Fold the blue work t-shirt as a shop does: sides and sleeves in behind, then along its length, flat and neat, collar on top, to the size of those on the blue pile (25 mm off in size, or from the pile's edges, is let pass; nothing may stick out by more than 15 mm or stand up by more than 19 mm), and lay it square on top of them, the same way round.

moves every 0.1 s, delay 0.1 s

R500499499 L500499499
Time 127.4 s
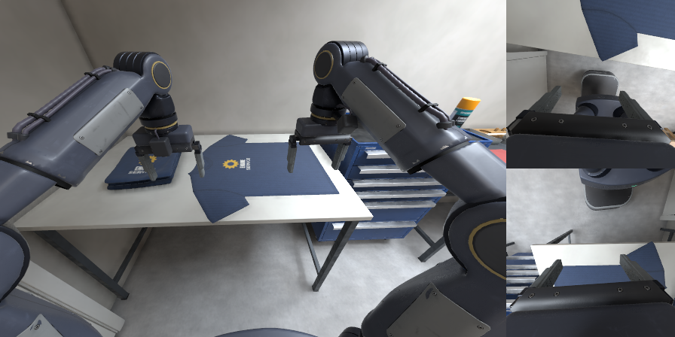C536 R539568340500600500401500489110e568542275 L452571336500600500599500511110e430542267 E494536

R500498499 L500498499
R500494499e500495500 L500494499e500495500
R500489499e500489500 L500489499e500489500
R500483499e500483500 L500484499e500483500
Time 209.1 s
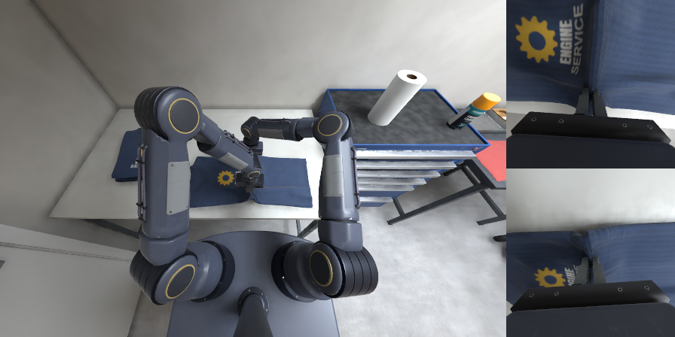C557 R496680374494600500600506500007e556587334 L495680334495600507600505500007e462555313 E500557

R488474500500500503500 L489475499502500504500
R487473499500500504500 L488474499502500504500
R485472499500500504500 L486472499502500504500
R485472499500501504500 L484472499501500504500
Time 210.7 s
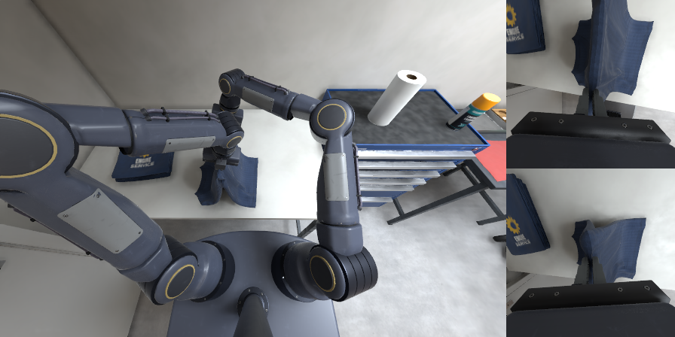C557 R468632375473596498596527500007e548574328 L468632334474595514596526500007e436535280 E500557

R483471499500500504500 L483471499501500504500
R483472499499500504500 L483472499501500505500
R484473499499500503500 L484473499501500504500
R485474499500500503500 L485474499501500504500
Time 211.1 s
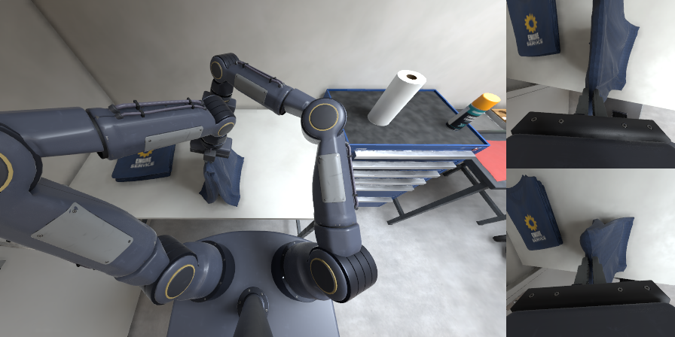C557 R461620375468595498595532500007e542573327 L461620334469594516595532500007e432534272 E500557

R485475499500499503500 L485475499500500504500
R486476499500499503500 L486476499500500504500
R487478499500500503500 L487478499
R488479499500500503500 L488479499501500503500
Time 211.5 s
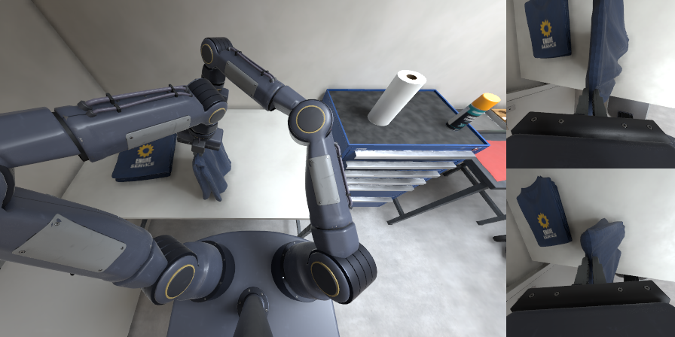C557 R455610375465593497593536500007e534572325 L455610334465592516593536500007e429534267 E500557

R489482499500500503500 L489482499501500503500
R490483499 L490483499501500503500
R491484498500500502500 L491484499500500502500
R492485498500500502500 L492485499500500502500
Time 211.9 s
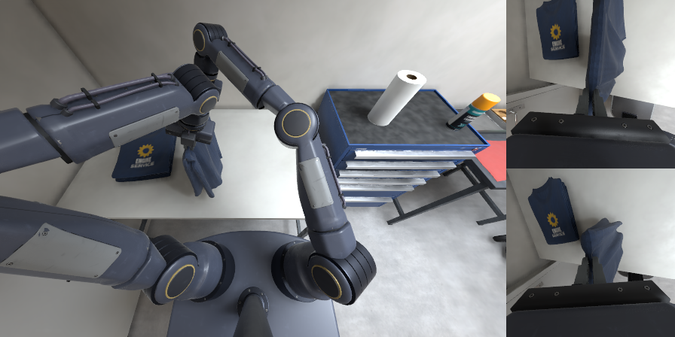C557 R450603375462592497592538500007e525573323 L450603334462591517592539500007e426534263 E500557

R493488499500500502500 L494488499500500502500
R495490499 L495491499501500502500
R498494499500500501500 L497493499
hold
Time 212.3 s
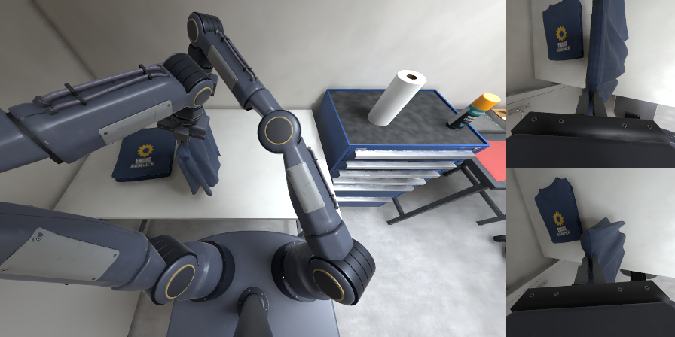C557 R447598375460591496591540500007e516575320 L447599334460590517591540500007e426534261 E500557

hold
hold
hold
hold
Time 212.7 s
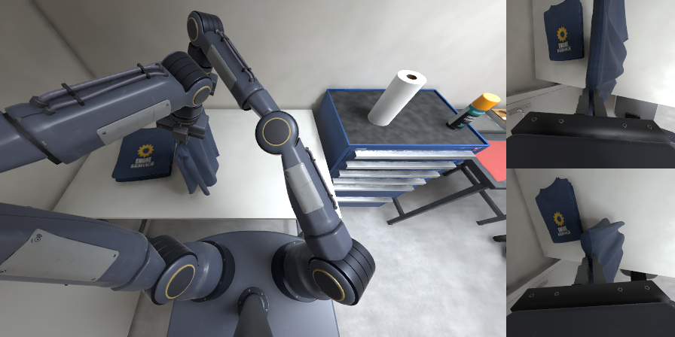C557 R447598375459591496591541500007e515575320 L447598334460590517591541501007e425534261 E500557

L502499498
R502499498
hold
L502499499
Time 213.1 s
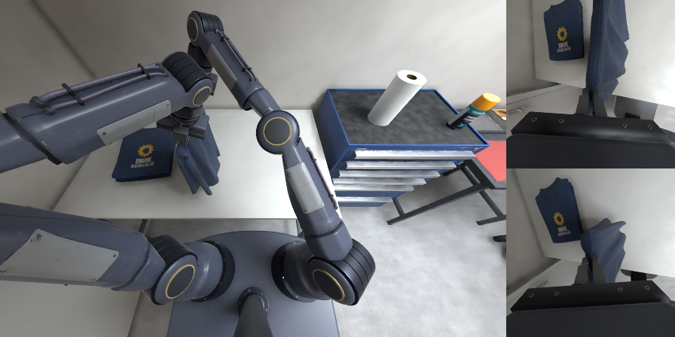C557 R447598375459591496591541500007e515575320 L447598334460590517591540501007e425534261 E500557

hold
hold
R502499498
hold
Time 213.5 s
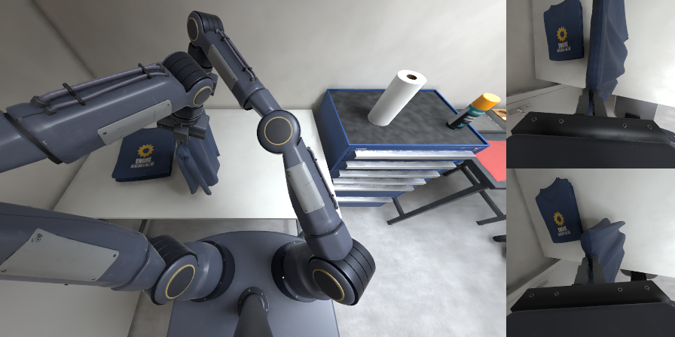C557 R447598375459591496591541500007e516575320 L448598334460590517591540501007e425534261 E500557

hold
hold
hold
hold
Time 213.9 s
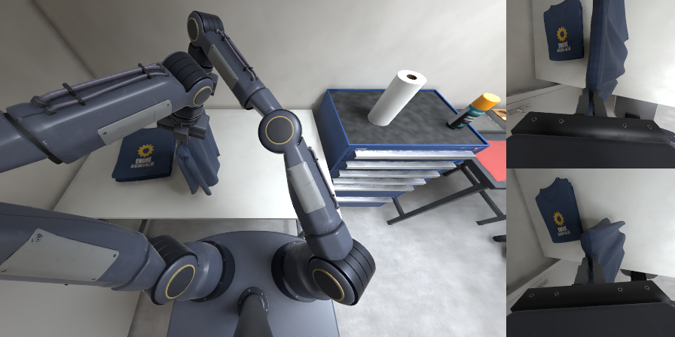C557 R448598375459591496591541500007e516575320 L448598334460590517591540501007e425534261 E500557

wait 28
R503498499500502501500 L501499499500502501500
R505497499500504501500 L500498499500504501500
R507496499500505501500 L500497499500505501500
R508497498500505501500 L500496499500505501500
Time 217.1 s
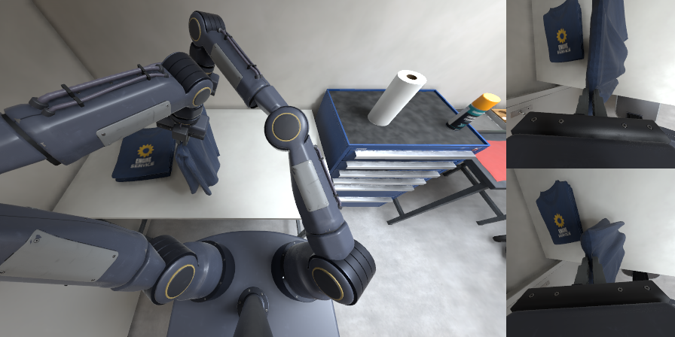C557 R449598375459591498591541497007e520573321 L447598334460590519591541497007e425534261 E500557

R508496498500506501500 L500496500500506501500
R510496499500507501500 L500496500500507502500
R510496499500508502500 L499496501500508502500
R511496499501509502500 L499496501500508502500
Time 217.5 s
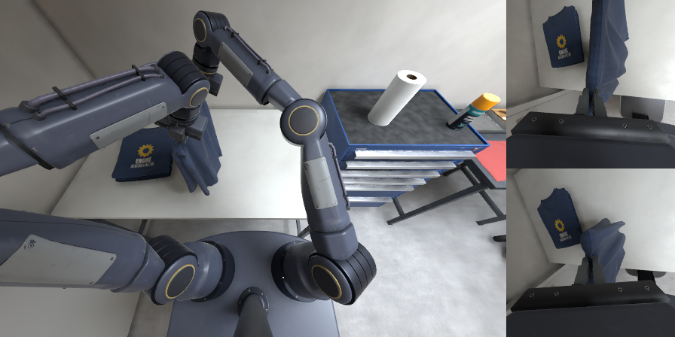C557 R452596375458591502590542489007e528569322 L447597335460589522590543489007e424535259 E500557

R512495498501509502500 L500496502500508501500
R513495498500510501500 L500496502500509502500
R514495499500510501500e520493498 L500495502500510502500
R515496499500511502500 L500495503499511502500
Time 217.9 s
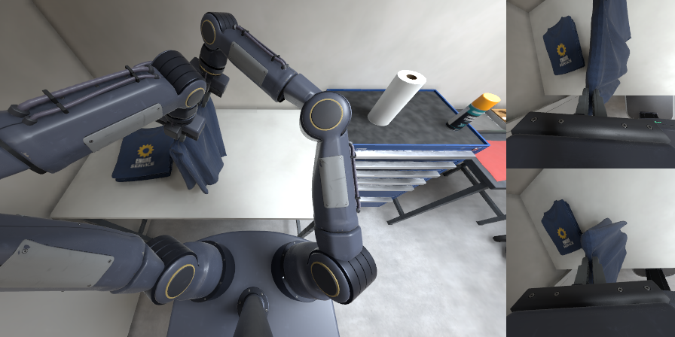C557 R456595375457590508587544477007e538564321 L446595336462588527587545478007e423535257 E500557

R515495499500511502500 L500495504499511502500
R516495499501512502500 L500496504500511502500
R516495499501512502500 L500496504500511502500
R518495498501512502500 L501495505500512502500
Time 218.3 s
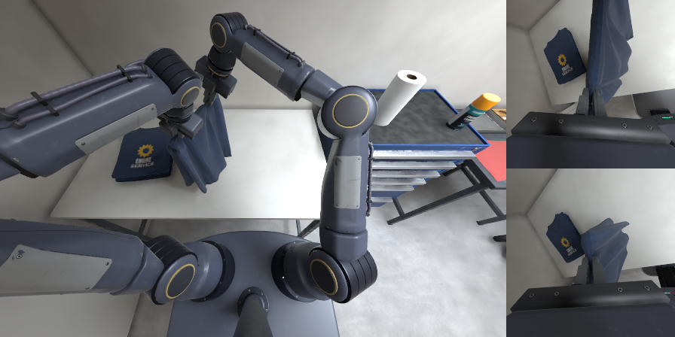C557 R462593375456588516581546463007e547560319 L446594338464588532581546464006e422535256 E500557

R519496499501513502500 L502495507501513502500
R520496499501513501500 L503496507501513502500
R522495499501514501500 L504496508501513503500
R522495499501514502500 L506495510501513503500
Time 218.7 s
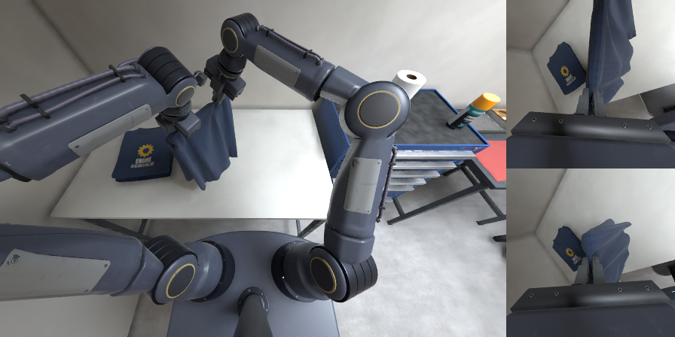C557 R470592375458587525572549450007e555555314 L446592342468587538572549450006e422535254 E500557

R523496499502514502500 L508495512502513503500
R523496499502513502500 L509496513502513502500
R523495499502514502500 L510496514501513502500
R522496499502514502500 L510496514501513503500
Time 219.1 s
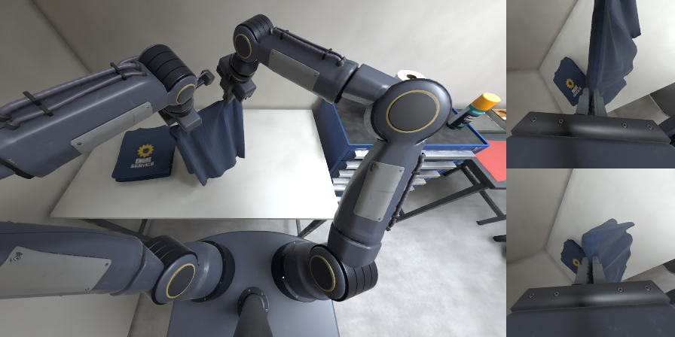C557 R479591375462585536559552438007e562550307 L449591347473585546559552439006e422535255 E500557

R521496499502514501500 L511496515501513503500
R521497499501514501500 L511497515501514503500
R519497499501513502500 L510497515502513502500
R518497500502513502500 L509497515502513502500
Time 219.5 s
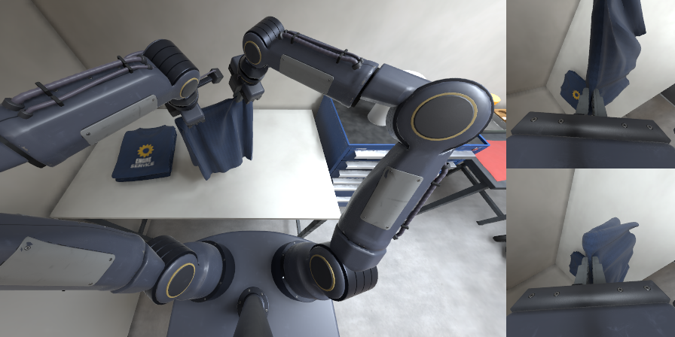C557 R488589375468584545544555429007e567545300 L454590354479583551544555429006e423535258 E500557

R517497499502513501500 L509497514502513502500
R516498499502513500500 L509498514502512502500
R514498499503513500500 L508498514502512501500
R514498499503512500500 L508498515503512501500
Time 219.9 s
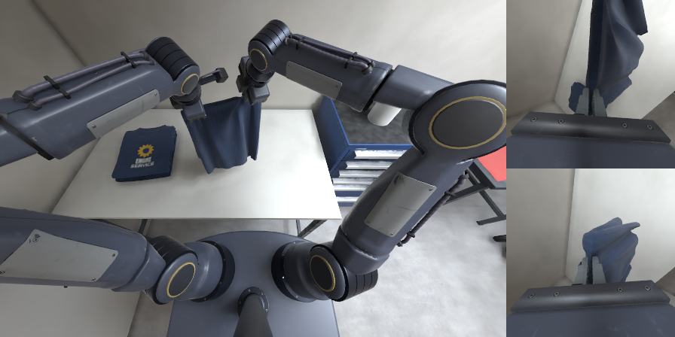C557 R495589376476582552530557424007e568542294 L457589360486581556530558424006e424535260 E500557

R513497499502512501500 L508497514503511501500
R512498500502511501500 L509498513502510502500
R511498499502511500500 L509498513502510502500
R510499499502510500500 L508498513502510501500
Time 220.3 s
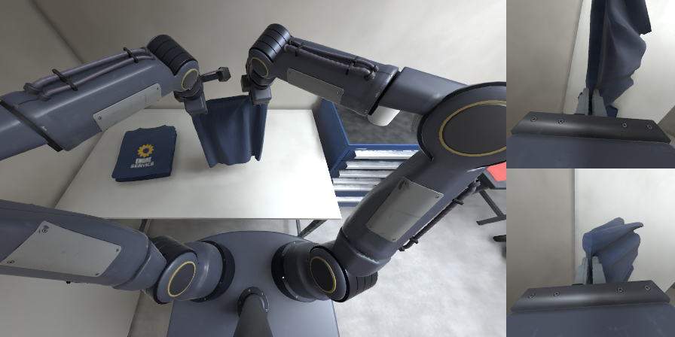C557 R500588376484580558517560422007e568540290 L460589367494580560517560422006e425534263 E500557

R509498499502509500500 L507498512502509501500
R509498499502509500500 L507498512502508501500
R508498499502508501500 L507499511502508501500
R507499499501507501500 L506499510502507501500
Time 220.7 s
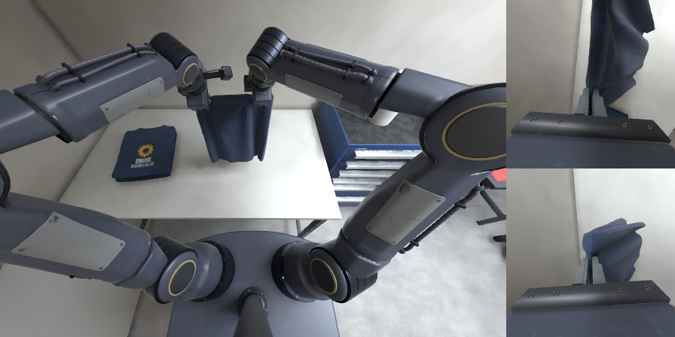C557 R504588376493578562506562422007e567539288 L463588373500578563506562422006e426535267 E500557

R506499499501507500500 L506499509502506501500
R506499499501506500500 L505499508501506501500
R504499499501505500500 L504499506501505500500
R503499499501504500500 L504498505501504500500
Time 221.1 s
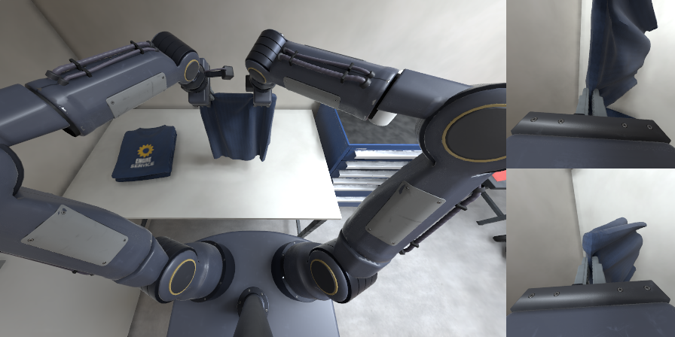C557 R506588376498577563499563423007e566538287 L466588377505577564498564423006e427535269 E500557

R502499499501503500500
L501499501
hold
hold
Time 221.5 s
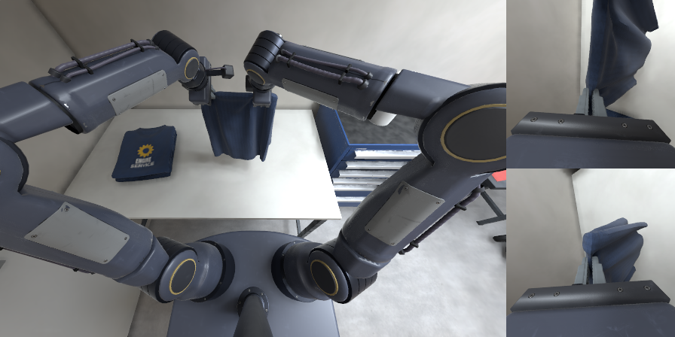C557 R507588376500577564496564423007e566538287 L466588378507577564497564423006e427535271 E500557

hold
hold
hold
L500499498500501501500
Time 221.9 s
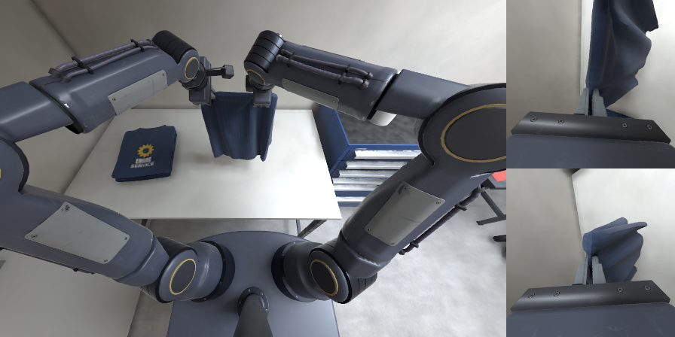C557 R507588376500577564496564423007e566538287 L466588378507577564497564423006e427535271 E500557

hold
hold
hold
hold
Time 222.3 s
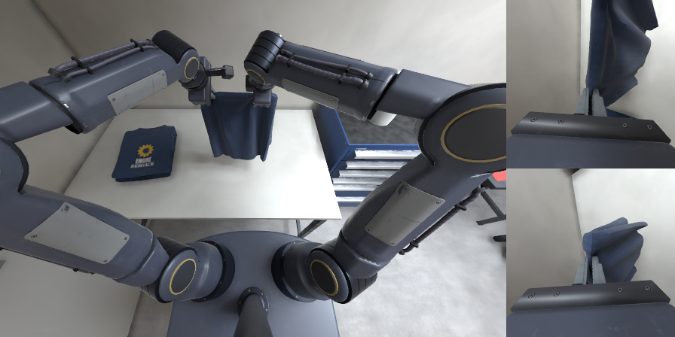C557 R507588376500577564496564423007e566538287 L466588378507577564496564423006e427535271 E500557

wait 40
B501503501
B502510504
B505520509
B507530514
B509540519
